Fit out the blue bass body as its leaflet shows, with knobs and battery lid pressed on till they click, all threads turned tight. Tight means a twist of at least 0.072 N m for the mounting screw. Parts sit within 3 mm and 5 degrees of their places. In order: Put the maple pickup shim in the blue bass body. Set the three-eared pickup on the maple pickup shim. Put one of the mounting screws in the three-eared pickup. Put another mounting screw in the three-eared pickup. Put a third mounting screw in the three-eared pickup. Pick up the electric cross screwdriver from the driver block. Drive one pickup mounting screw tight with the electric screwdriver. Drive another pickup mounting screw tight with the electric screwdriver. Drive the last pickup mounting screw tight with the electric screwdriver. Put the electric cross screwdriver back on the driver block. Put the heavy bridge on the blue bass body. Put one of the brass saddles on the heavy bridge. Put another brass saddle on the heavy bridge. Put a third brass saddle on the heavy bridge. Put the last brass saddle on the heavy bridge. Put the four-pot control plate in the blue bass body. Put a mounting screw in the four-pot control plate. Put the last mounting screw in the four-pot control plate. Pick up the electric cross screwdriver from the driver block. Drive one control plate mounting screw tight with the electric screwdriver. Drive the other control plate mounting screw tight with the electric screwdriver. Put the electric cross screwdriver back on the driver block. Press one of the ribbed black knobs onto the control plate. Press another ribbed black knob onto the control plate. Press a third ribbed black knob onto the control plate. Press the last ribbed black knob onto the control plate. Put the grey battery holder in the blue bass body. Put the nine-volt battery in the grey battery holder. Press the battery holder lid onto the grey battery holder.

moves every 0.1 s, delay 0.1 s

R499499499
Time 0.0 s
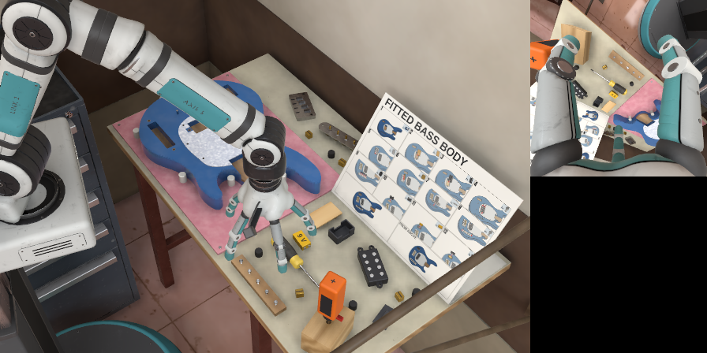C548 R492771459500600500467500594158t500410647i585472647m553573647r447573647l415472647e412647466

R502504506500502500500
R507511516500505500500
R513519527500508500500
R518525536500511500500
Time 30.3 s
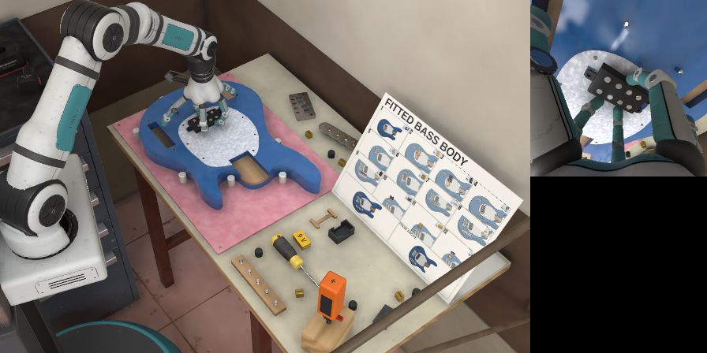C548 R450822596498600500596502528158t500385630i532489648m569595629r479526646l467490647e409698526

Ri505498499r497506500l495497500
Ri505499500r497505501l495499501
Ri503500500r499504501
Ri502500500l498500500
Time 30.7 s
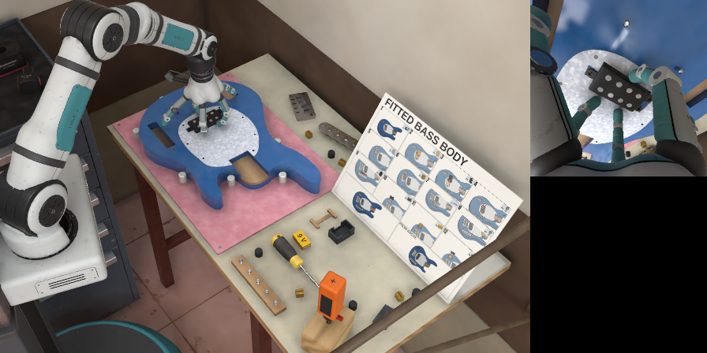C548 R450822596498600500596502527158t500385631i538487648m569595629r476532646l462488647e409698526

Rt500499499i500500499
Rt500498499
Rt500498500
Rt500498500
Rt500496497
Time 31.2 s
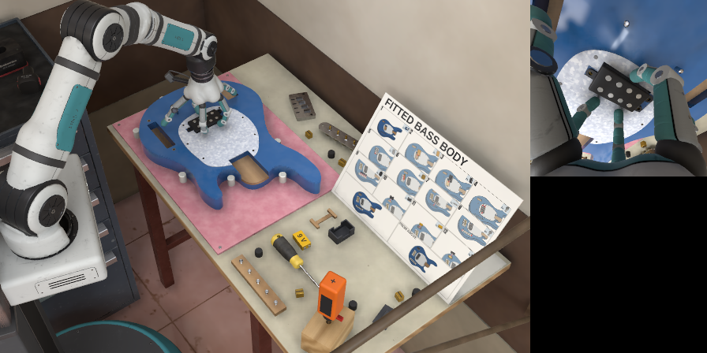C548 R450822596498600500596502527158t500384631i538487647m569595629r476532647l461488647e409698526

Rt500496496
hold
Rt500499499
hold
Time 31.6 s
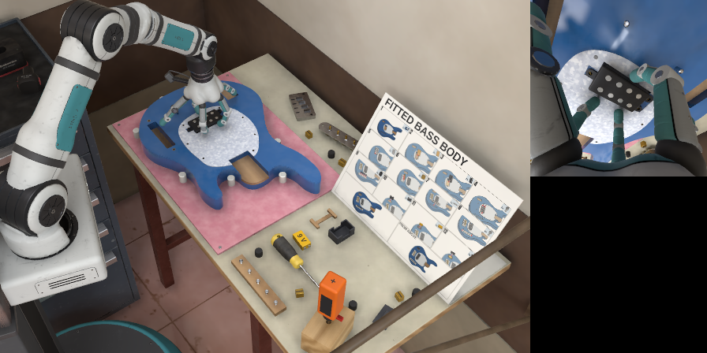C548 R450822596498600500596502527158t500380627i538487647m569595629r476532647l461488647e409698526

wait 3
Ri494502500r503495501l506502500
Ri495502501l505502501
Ri495502501r504495500l505502501
Ri494502500r504495499l506502500
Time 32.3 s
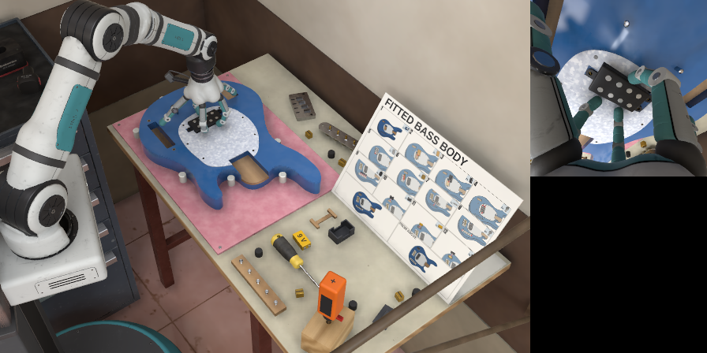C548 R450822596498600500596502527158t500380628i534489647m569595629r479528648l466489647e409698526

hold
Ri493503498l504501499
Ri491504497r503497499l505501498
Ri490504497r504495499l508501498
Rt500499499r505494498l510502496
Rr505493497l510501496
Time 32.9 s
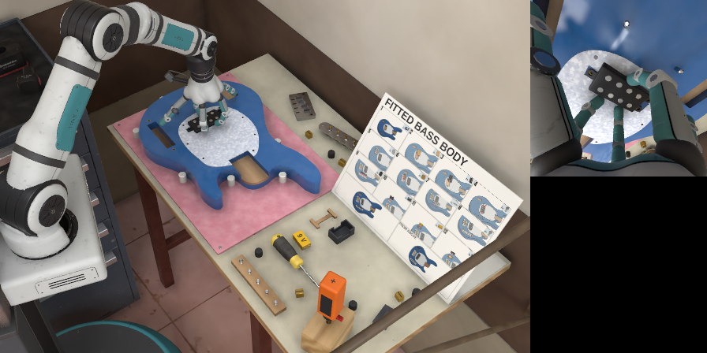C548 R450822596498600500596502528158t500380627i532490648m569595630r481526647l469490647e409698526

Rr506493496l510501496
hold
hold
R500500500
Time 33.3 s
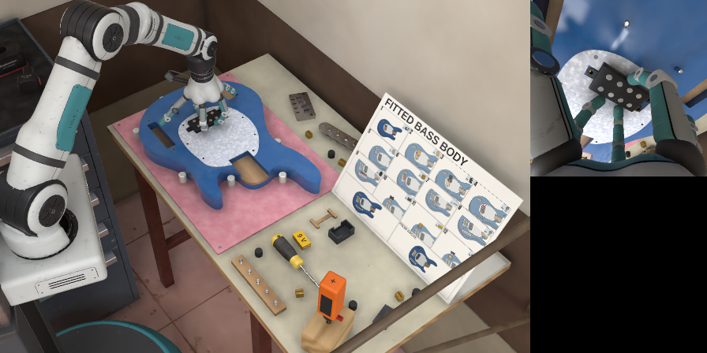C548 R450822596498600500596502528158t500379627i533490648m569595629r482524646l471490646e409698526

hold
R499499500
hold
hold
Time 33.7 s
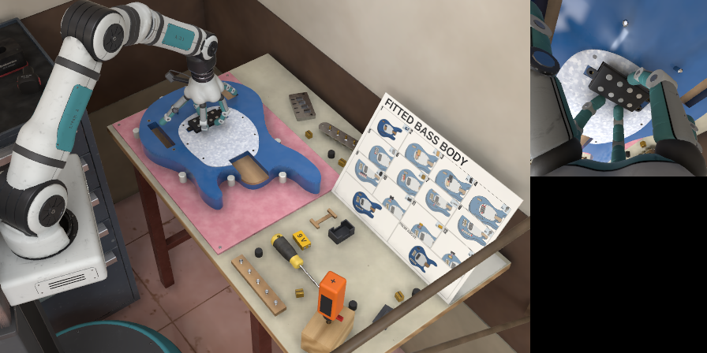C548 R450822597498600500596502528158t500379627i533490648m569595629r482524646l471490646e410698526

hold
Ri506498500r497504499l496499499
hold
Rl496498499
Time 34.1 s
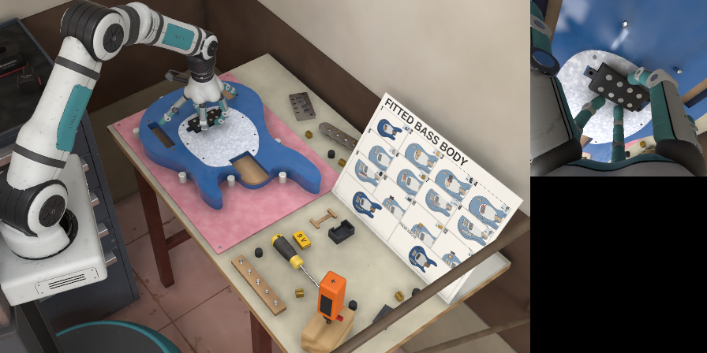C548 R450822597498600500596502528158t500379627i537488648m569595629r480527645l468490645e409698526

Rr496505500l495497500
Rr496506501l493497501
Ri500500499
hold
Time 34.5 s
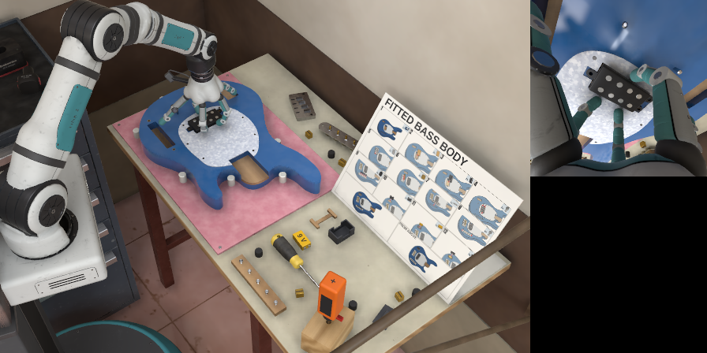C548 R450822597498600500596502528158t500379627i539488648m569595629r477532646l463487646e409698526

Ri500500499
Rt500501501
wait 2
R500488498t500502502
R501476495
R508473482t500502501
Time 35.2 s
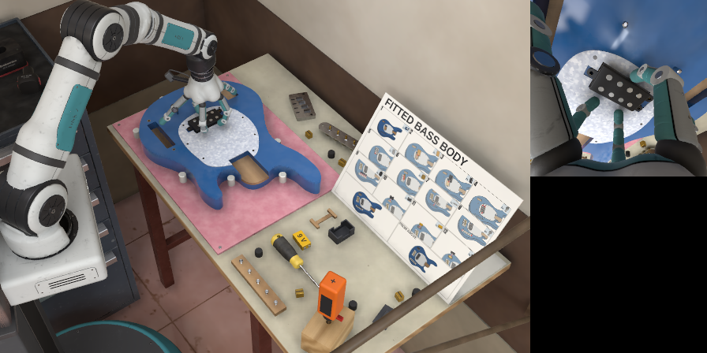C548 R450819597498600500596502527158t500381628i539488647m569595629r476533646l461487646e409696524

R515478467
R520488457
R522497453t500503502
R523503452t500503502
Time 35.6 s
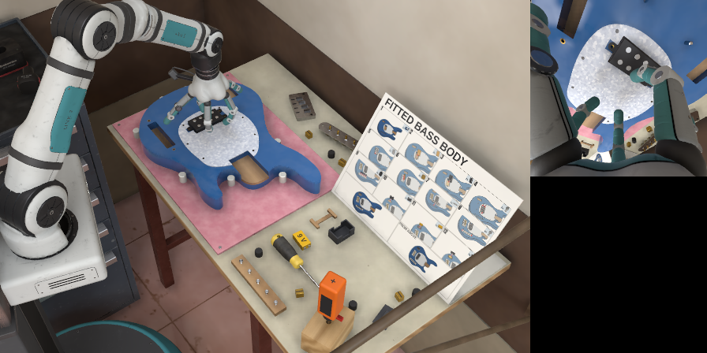C548 R457812582498600500596502528158t500382629i539488647m569595629r476533646l461487646e410688514

R522505452t500502501
R520505451500501499500t500498499
R519505450t500496498
R517504450t500496498
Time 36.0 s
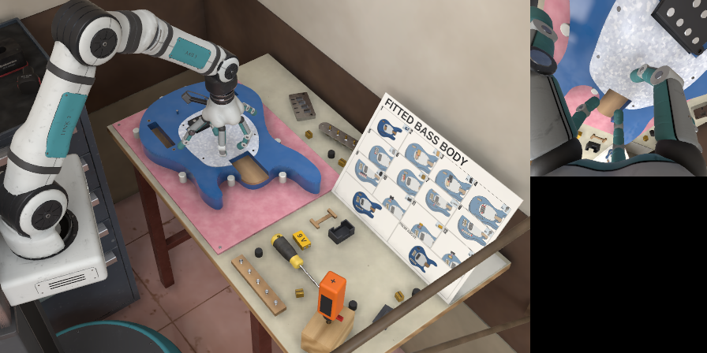C548 R466814561498600501596501527158t500383630i539488647m569595629r476533646l461487646e413685504

R515505450t500499499
R513505449t500501500
R511505448499500499500
R509505448t500501501
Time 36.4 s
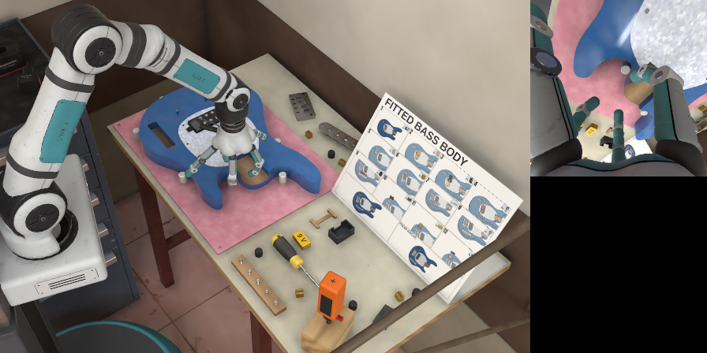C548 R474817536499600501596501527158t500382629i539488647m569595629r476533646l461487646e415682495

R507505447t500501500
R505505447t500499500
R502505447t500499499
R501506447t500499499
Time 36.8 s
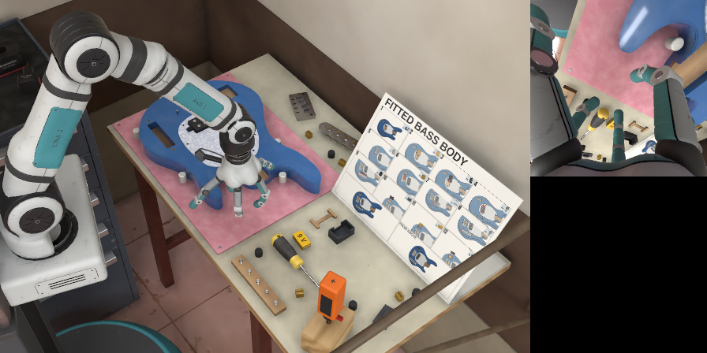C548 R476820516499600501596501527158t500382629i539488647m569595629r476533646l461487646e416680486

R501506447t500501500
R501507449
R500509453499500499500t500499500
R500511467t500498499
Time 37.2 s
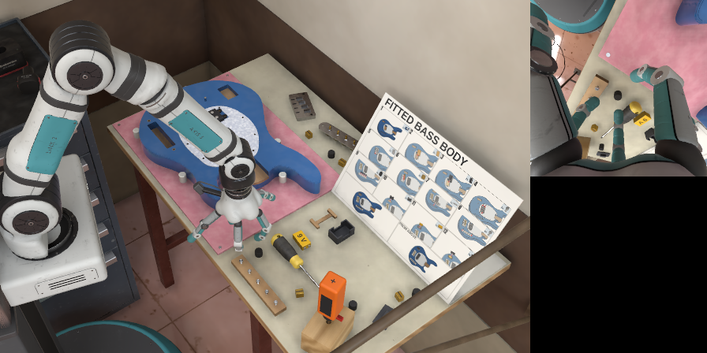C548 R477823493500600501596500527158t500382629i539488647m569595629r476533646l461487646e417679478

R500511481
R500506492t500501501
R499501498t500502501
hold
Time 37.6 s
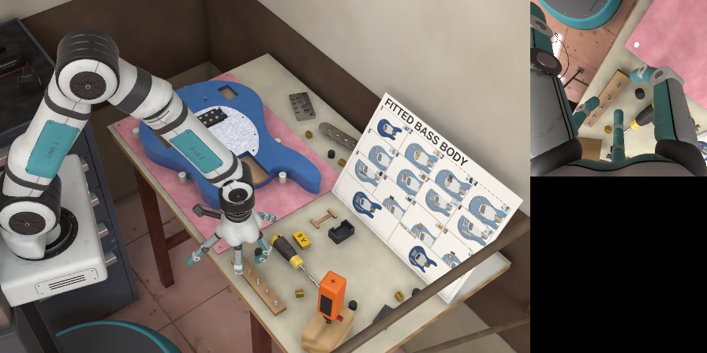C548 R477827486500600500596500527158t500381629i539488647m569595629r476533646l461487646e420680476

hold
Rt500501500
Rt500500499
Rt500499500
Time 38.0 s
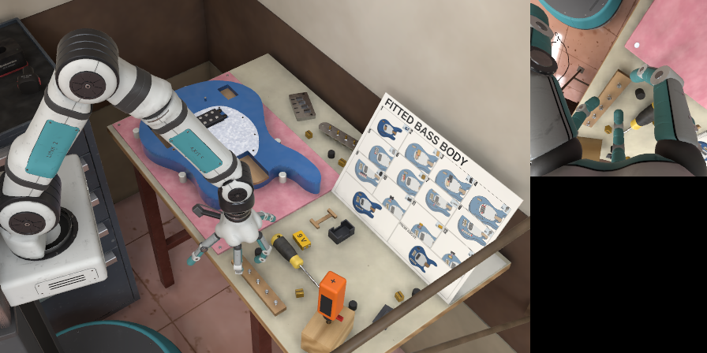C548 R476827486500600500596500527158t500384630i539488647m569595629r476533646l461487646e419680476

R500500500t500496498
hold
Rt500500499
Rt500502501
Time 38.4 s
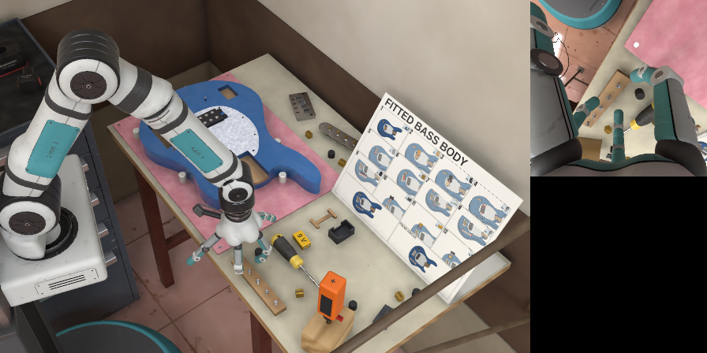C548 R477827486500600500596500527158t500380628i539488647m569595629r476533646l461487646e420680476

hold
Rt500502501i504498501m500499501r499502501l496499502
Rt500507506i523492503m496494506r492511504l481494504
Rt500516512i542486501m490486512r483523504l455486500
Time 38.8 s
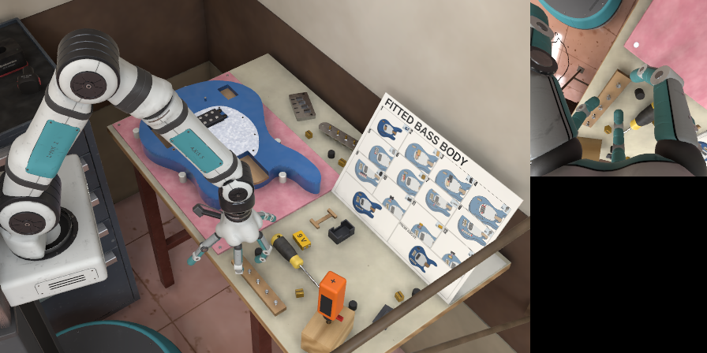C548 R477827486500600500596500527158t500383630i541487648m569594630r475534647l459486647e420680476

Rt500522515i561480486m486481515r475534500l444482491
Rt500520511i552483480m488483512r480528497l450484483
Rt500513506m492490507r487519496l467490482
Rr494508497l483495488
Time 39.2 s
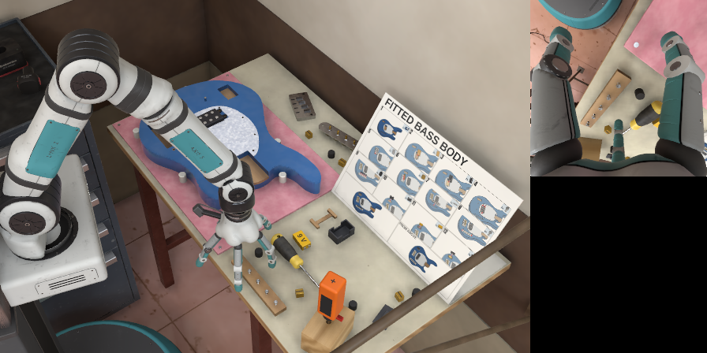C548 R477827486500600500596500527158t500408646i607465634m555575646r450570648l396466637e420680476

Ri506498495l491497492
hold
Rt500504501m498497501r503496501l498499498
Rt500524507m488483506r512483506
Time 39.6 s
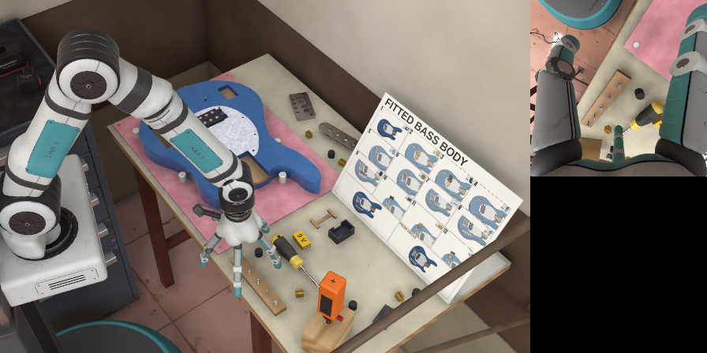C548 R477827486500600500596500527158t500411647i611464631m553573647r448572647l388463629e420680476

Rt500533507r512483505
Rt500533505m488483504r512483504
Rt500533500m488483502r512483502
Rt500533497m488483501r512483501
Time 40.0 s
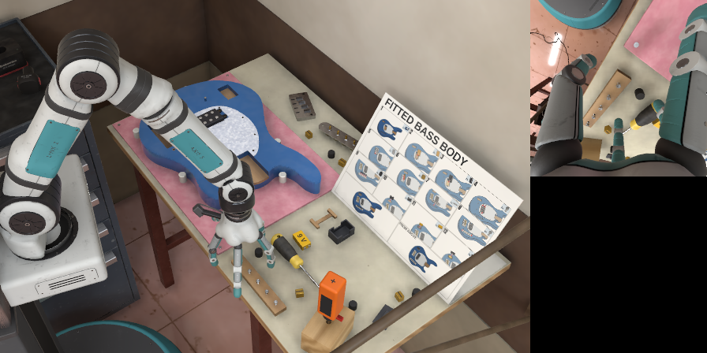C548 R477827486500600500596500527103t500450654i611464631m538553653r462551652l387463629e420680476

Rt500529495m488483500r512483500
Rt500520494m488483498r512483498
Rm488483497r512484497
Rm488484496r511485496
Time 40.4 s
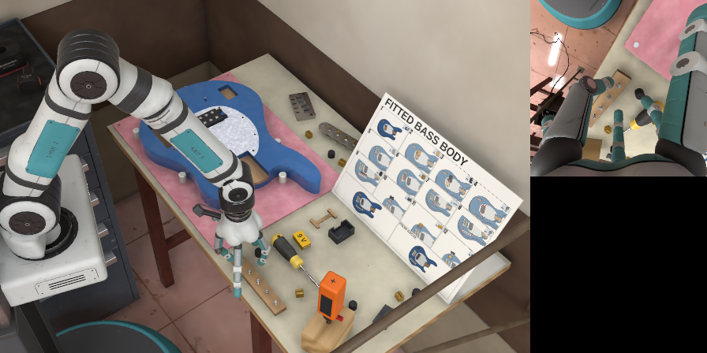C548 R477827486500600500596500527054t500479648i611464631m525534652r475533652l387463629e420680476

Rm490486496r510487496
Rm491488496r509488496
hold
Rt500480497m496494485r504494485
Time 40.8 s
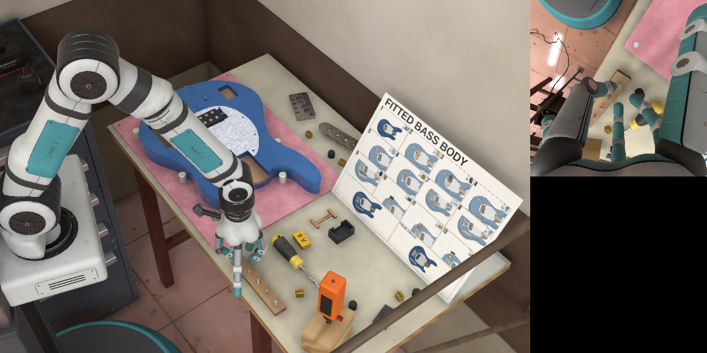C548 R477827486500600500596500527024t500481647i611464631m512517647r488517647l387463629e420680476

Rt500482491
Rt500489488
Rt500501488
Rt500506494m500501499
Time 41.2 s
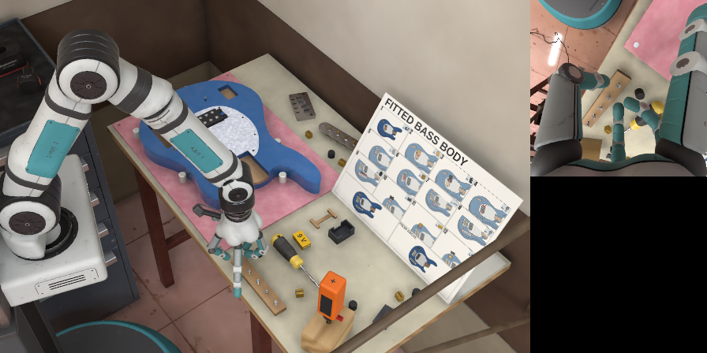C548 R477827486500600500596500527028t500467635i611464631m510513633r490513633l387463629e420680476

Rt500508497
Rt500509500r500501500
Rt500507500
Rt500506500
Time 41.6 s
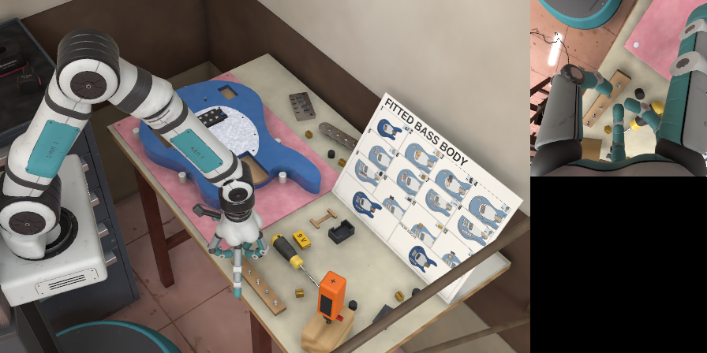C548 R477827486500600500596500527023t500476633i611464631m510514633r490514633l387463629e420680476

Rt500506500
Rt500502499i501500499m499499499r501499499l501500501
Rt500504497i499500501m498497497r503496497l504501504
Rt500502500i502499498m501500500r500500499l500501500
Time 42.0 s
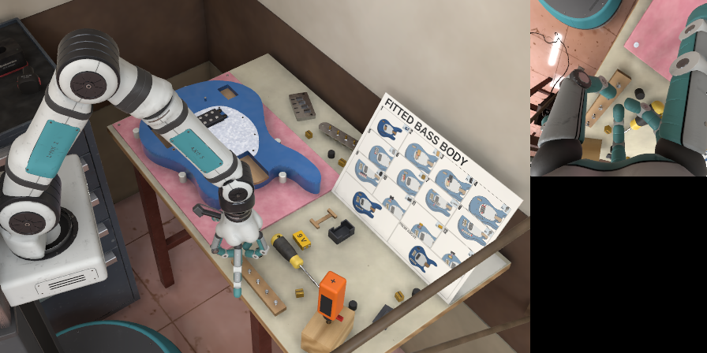C548 R477827486500600500596500527018t500481632i611464631m509513632r490514633l387463629e420680476

Rt500501501m501501501r499501501l499500499
Ri502500498
Rr499501501l497499497
hold
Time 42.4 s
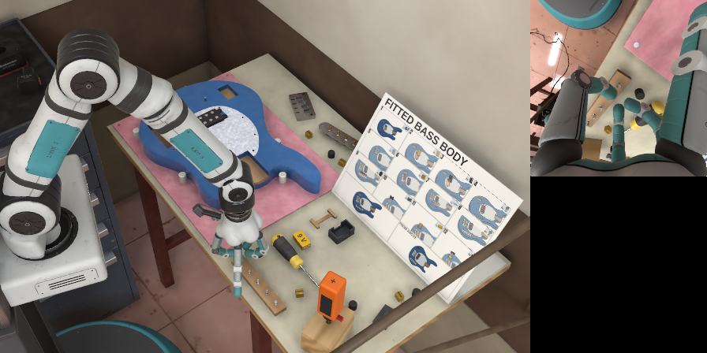C548 R477827486500600500596500527018t500483633i612464630m510513633r490514633l389464631e420680476

R499503499l497499497
R498509499
R498513499
R498513500
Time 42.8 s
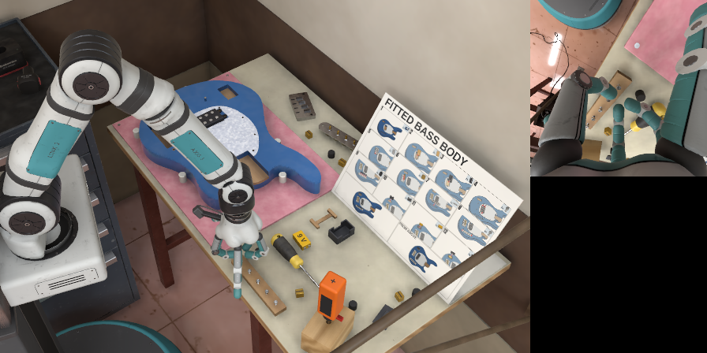C548 R476830486500600500596500527018t500483633i613464629m510513633r490514633l388464630e422682477

R499512500
R499510499
R499507499
hold
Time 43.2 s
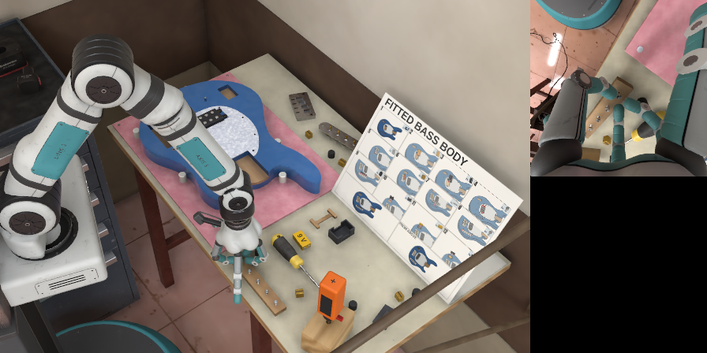C548 R476835486500600500596500527018t500483633i613464629m510513633r490514633l388464630e426684477

hold
hold
Rt500504500m498497500r502497500l499499499
Rt500505500m497496500r503496500
Rt500505500m497496500r503496500
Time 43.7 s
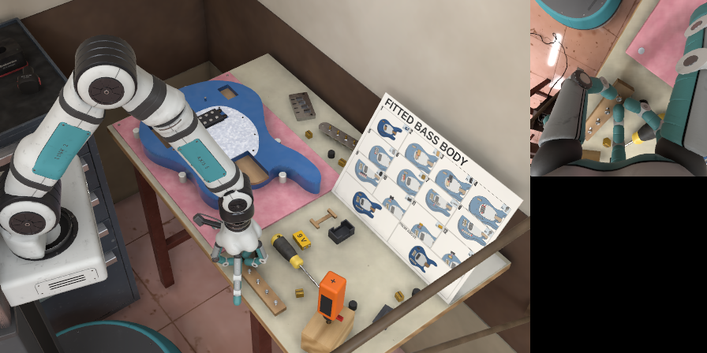C548 R476835486500600500596500527015t500485633i613464629m509512633r491513633l388464630e426684478

Rt500505500m497496500r503496500l499500499
Rt500505500m497496500r503496500
Rt500505500m496496500r503495500
Rt500501499m499499499r501499499
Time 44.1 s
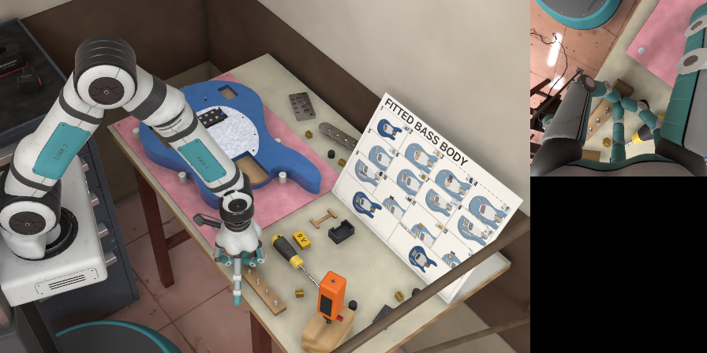C548 R476835486500600500596500527004t500491634i613464629m507508634r493508634l389464631e426684477

Rt500502497i498500502m498498496r502498496l500500499
Rt500503497i494502505r503498496l503501502
Rt500502498m497499498l504501503
Ri494502505m497499499l503501502
